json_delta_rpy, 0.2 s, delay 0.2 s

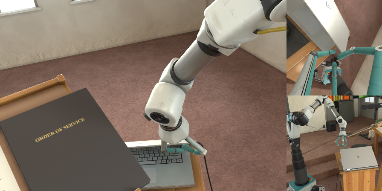R 327 -451 863, -38 -29 -88, -91 29 30, 9, tips 0 0 200, 14 8 146, -14 8 146. Base. Camera 770 84 1472, -46 -74 -50, -81 58 -12

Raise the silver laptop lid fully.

{"arm": {"position": {"x": -7.2, "y": -10.4, "z": 16.4}, "rotation": {"roll": -1.3, "pitch": -0.9, "yaw": -2.6}}}
